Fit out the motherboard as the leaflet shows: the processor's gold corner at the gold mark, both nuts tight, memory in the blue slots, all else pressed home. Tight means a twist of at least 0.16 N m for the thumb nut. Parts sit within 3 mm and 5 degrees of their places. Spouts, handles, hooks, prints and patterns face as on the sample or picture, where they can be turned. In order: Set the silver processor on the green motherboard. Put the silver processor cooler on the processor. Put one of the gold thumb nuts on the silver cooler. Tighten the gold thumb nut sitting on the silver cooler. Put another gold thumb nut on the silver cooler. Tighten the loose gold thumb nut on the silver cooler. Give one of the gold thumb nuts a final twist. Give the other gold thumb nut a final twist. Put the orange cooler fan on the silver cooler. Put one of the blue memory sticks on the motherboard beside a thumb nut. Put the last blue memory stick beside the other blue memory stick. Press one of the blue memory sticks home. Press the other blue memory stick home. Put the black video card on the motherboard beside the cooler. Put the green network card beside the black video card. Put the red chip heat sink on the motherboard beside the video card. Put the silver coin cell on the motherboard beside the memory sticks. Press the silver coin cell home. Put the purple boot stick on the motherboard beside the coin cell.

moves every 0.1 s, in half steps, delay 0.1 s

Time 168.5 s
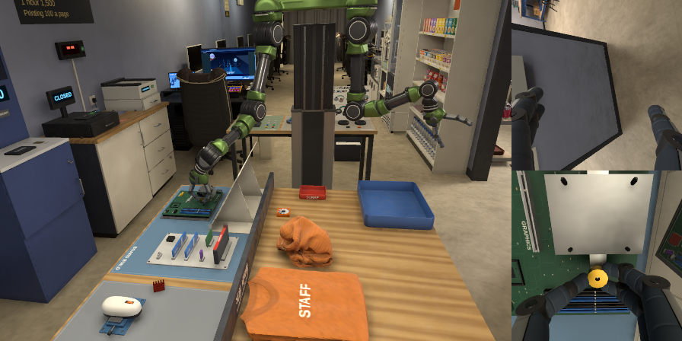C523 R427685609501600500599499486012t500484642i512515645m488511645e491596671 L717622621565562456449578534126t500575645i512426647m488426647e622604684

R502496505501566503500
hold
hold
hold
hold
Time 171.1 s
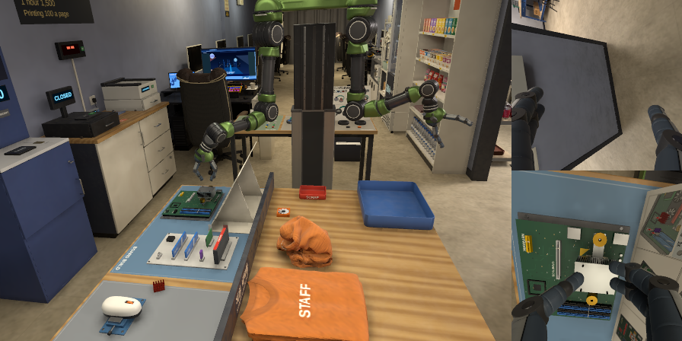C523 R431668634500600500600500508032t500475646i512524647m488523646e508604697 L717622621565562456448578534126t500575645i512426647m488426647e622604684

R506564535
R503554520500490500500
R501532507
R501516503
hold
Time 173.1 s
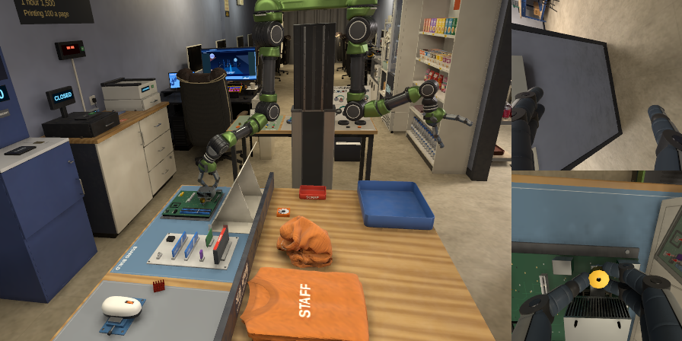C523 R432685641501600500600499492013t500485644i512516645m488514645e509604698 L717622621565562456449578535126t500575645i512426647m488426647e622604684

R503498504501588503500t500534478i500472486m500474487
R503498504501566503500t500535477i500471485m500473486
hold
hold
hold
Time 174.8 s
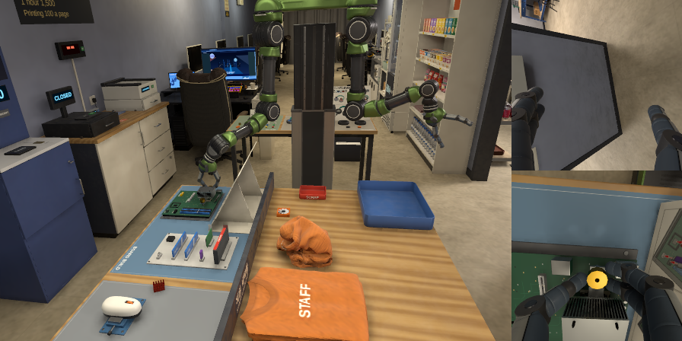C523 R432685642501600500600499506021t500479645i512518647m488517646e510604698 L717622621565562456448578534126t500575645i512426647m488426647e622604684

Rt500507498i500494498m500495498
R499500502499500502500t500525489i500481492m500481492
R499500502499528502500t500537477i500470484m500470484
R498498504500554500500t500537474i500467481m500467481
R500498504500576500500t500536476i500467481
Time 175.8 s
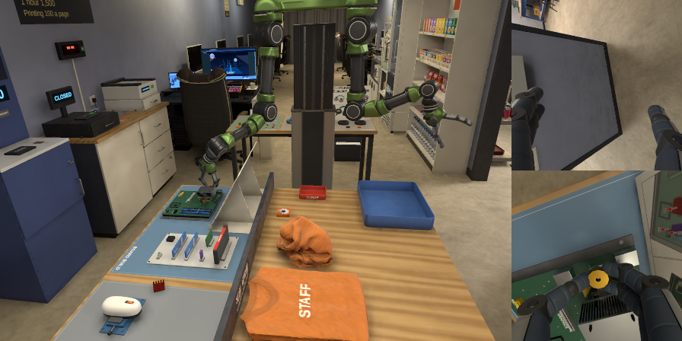C523 R432685641500600500590500457012t500485643i512515646m488513645e506604694 L717622621565562456449578534126t500575645i512426647m488426647e622604684

R501496503
hold
hold
hold
R501496503500500500500t500520491i500482493m500483493
R501496503500498500500t500499500i500499500m500499500
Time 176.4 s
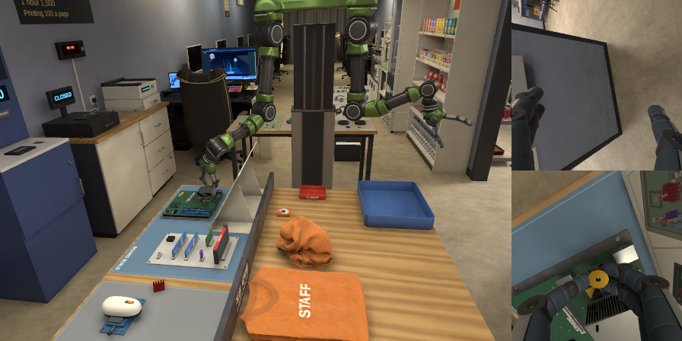C523 R432685642500600500585500448012t500484643i512515646m488513645e504603692 L717622621565562456448578534126t500575645i512426647m488426647e622604684

R501496503500492500500t500499500i500501500m500501500
R501498503500480500500t500498500i500502500m500502500
R501500503500450500500i500502499m500501499
R502500501500418500500
R502500501500394500500t500500499
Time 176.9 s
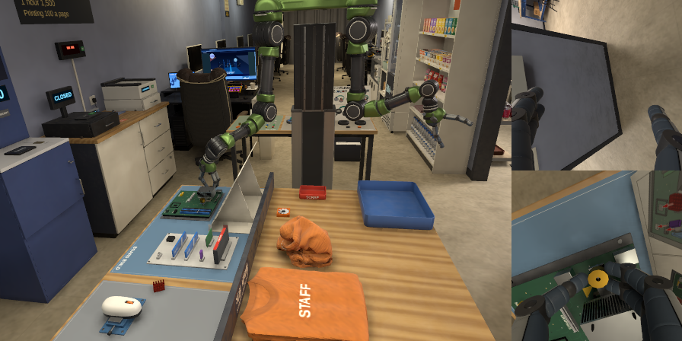C523 R432685642500600500593500462019t500481643i512518646m488516646e505604694 L717622621565562456448578535126t500575645i512426647m488426647e622604684

R500498500499390502500t500495502i500497501m500502501
R497498501498418504500
R497498501498452504500t500496502i500497501
Rt500506498i500495498m500494498
R499498502498500499500t500525489i500481491m500481492
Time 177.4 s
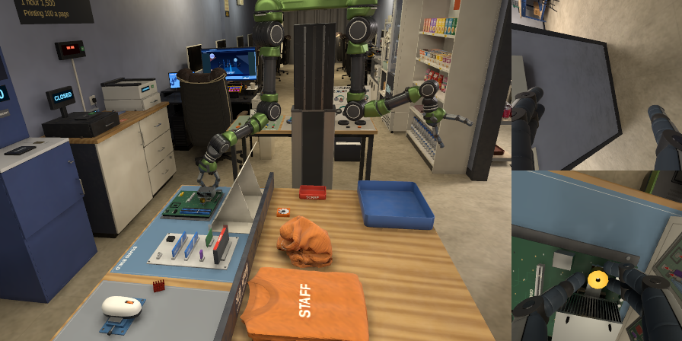C523 R432684641500600500598500519024t500476645i512517647m488518646e511604700 L717622621565562456448578534126t500575645i512426647m488426647e622604684

R499498502498528499500t500538478i500469484m500470485
R499498502500554500500t500536476i500467481m500468482
R499496502500576500500t500535477i500467481m500468482
R500496504501586503500m500470483
R500496504499592502500
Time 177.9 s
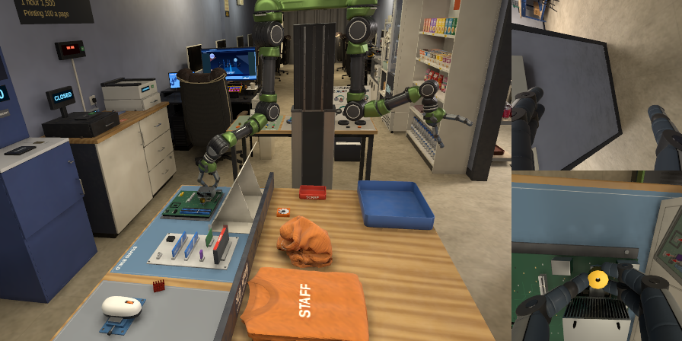C523 R432685641501600500600499492012t500484642i512514645m488513645e509604698 L717622621565562456449578535126t500575645i512426647m488426647e622604684

R500496504501588503500
R500496500501566503500i500470483m500467482
Ri500473485m500466481
hold
R496496495i500477486m500464479
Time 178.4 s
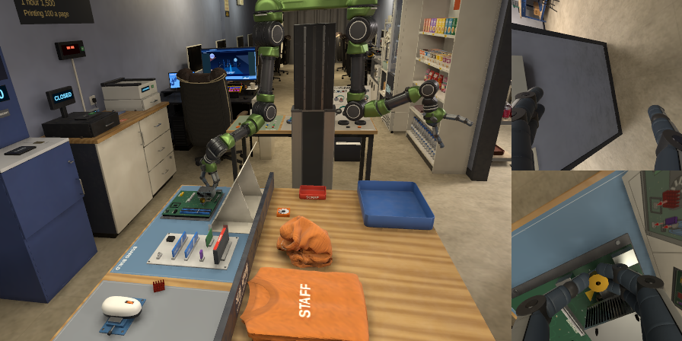C523 R433685643500600500586500448010t500484642i512507644m488516646e505604693 L717622621565562456448578534126t500575645i512426647m488426647e622604684

Ri500480488m500463479
hold
Rt500519491i500490495m500480492
R494498494500496500500t500499500i500499500m500499500
R494498494500490500500t500499500i500501500m500501500
R494498494497486501500t500498500i500502500m500502500
R494498494497470501500t500499500i500501499
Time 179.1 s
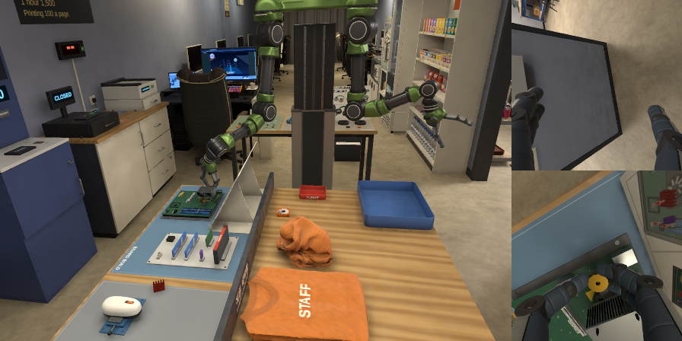C523 R433685643500600501585500448014t500482642i512508644m488518646e504603693 L717622621565562456448578534126t500575645i512426647m488426647e622604684

R495498493497448501500
R495498493500430500500
R497498494500422500500
R496498495499432502500t500494503i500505502m500496500
R496498495497452501500
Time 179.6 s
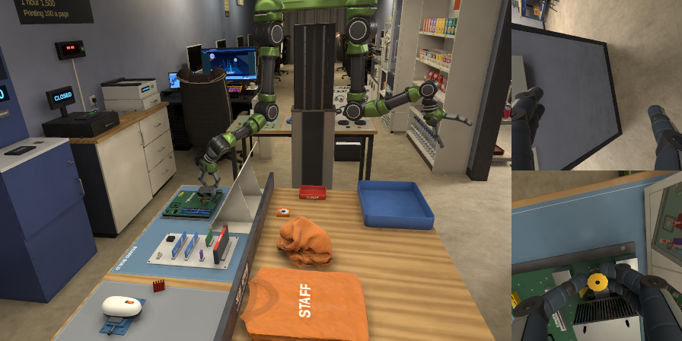C523 R432685642500600501598500479018t500481643i512512644m488519646e508604696 L717622621565562456448578534126t500575645i512426647m488426647e622604684

R497498496
Rt500507498i500495498m500495498
R499500502499508502500t500525489i500480492m500482492
R499500502500530500500t500538478i500469484m500471485
R498498504500548500500t500536476i500467481m500470483
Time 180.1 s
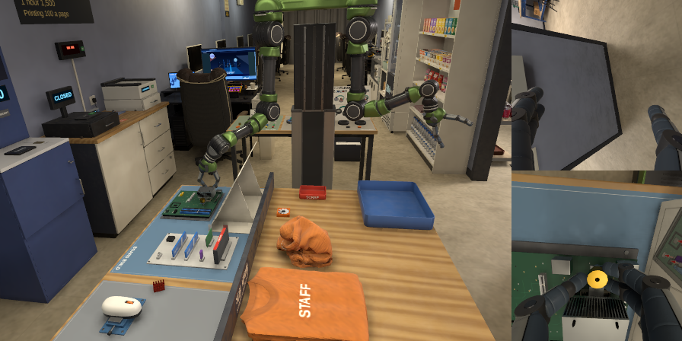C523 R432685641500600500600500499016t500482643i512515646m488514645e510604698 L717622621565562456448578534126t500575645i512426647m488426647e622604684

R498496504500560500500t500531481i500470484m500474487
R500496504501564503500t500534478i500467481m500472484
R501496503501568503500
R499496502501556503500i500469482m500470483
R498496499500538500500i500471483m500468482
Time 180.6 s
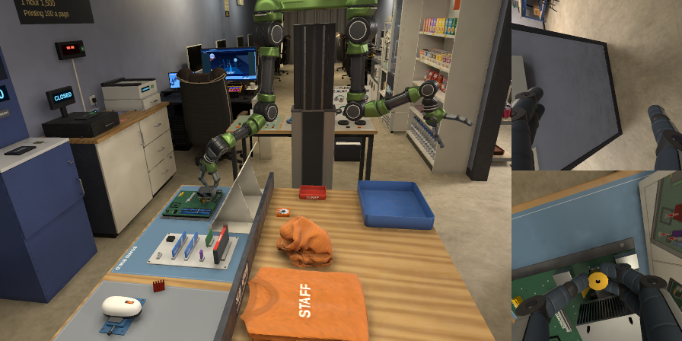C523 R432685642500600500592500462012t500484642i512511645m488515645e506604695 L717622621565562456448578534126t500575645i512426647m488426647e622604684

hold
Ri500474485
R496496498499502502500
Rt500533479i500478487m500465481
R494498494
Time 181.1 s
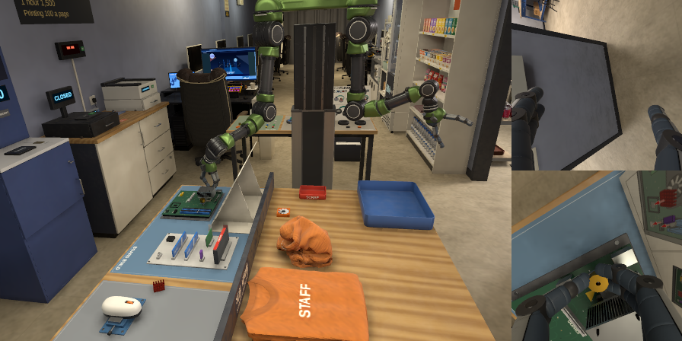C523 R433685643500600500585500447010t500484642i512506643m488516645e504603693 L717622621565562456448578534126t500575645i512426647m488426647e622604684

hold
hold
R494498494500494500500t500526486i500484492m500472487
R494498494500490500500t500509496i500494497m500490496
R494498494500484500500t500499500i500501500m500501500
R494498494499482502500t500498500i500501500m500502500
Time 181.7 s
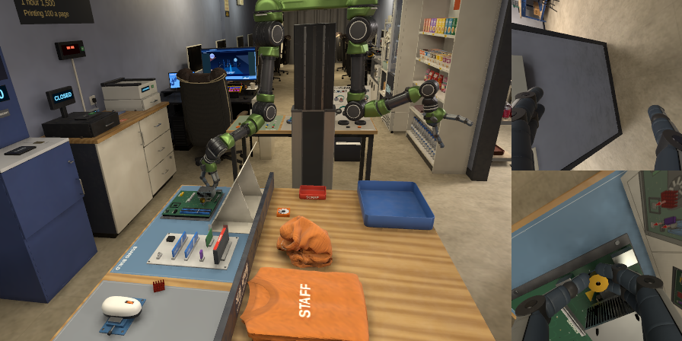C523 R433685643500600500586500449012t500483642i512508644m488517646e505603693 L717622621565562456448578534126t500575645i512426647m488426647e622604684

R496496495499480502500i500501499
R496494495499480502500
R497484494499484502500i500499499
R497468494
R497436496i500497499
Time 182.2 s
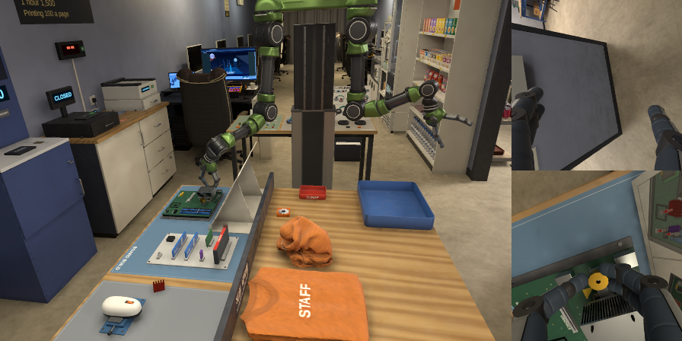C523 R432684642500600500591500459018t500481642i512512645m488519646e506604694 L717622621565562456448578534126t500575645i512426647m488426647e622604684

R497404496i500495498
R499380502t500501500i500498499m500501500
R501366503t500499502i500509502
R501358503t500497503i500511503m500502501
R501354503t500496503i500510503
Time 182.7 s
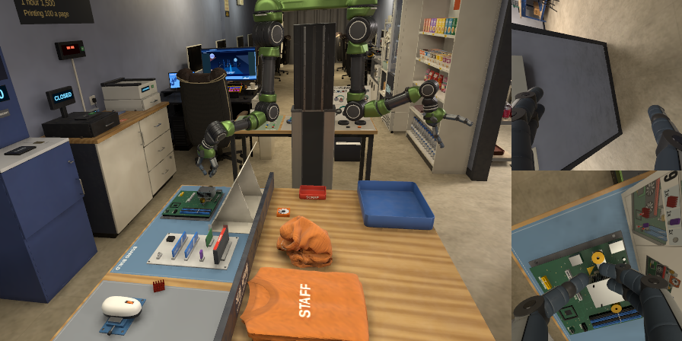C523 R432666641499600500592501461017t500482642i512511644m488520646e508604697 L717622621565562456448578534126t500575645i512426647m488426647e622604684

R504354500i500506501
R511356497501498498500t500495501i500507500m500505500
R527362485t500487500i500513500m500513500
R546372475501496498500t500480500i500520500m500520500
R571392462501494498500t500482500i500518500m500518500
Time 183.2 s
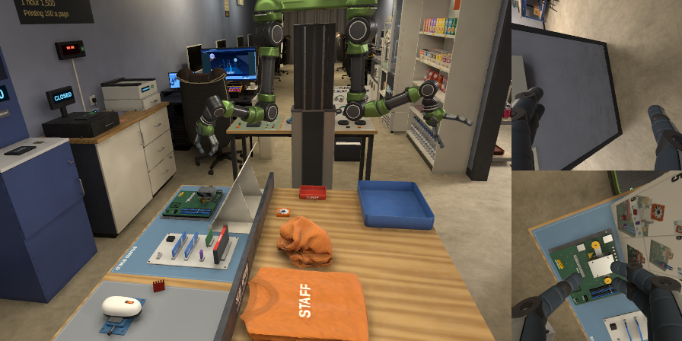C523 R434634640499600500592501461042t500470646i512528647m488529647e507604695 L717622621565562456449578534126t500575645i512426647m488426647e622604684

R592414450500492500500i500512500
R609440439500490500500
R619462433498490499500t500498500
R624474432497488501500
R624480432495484504500
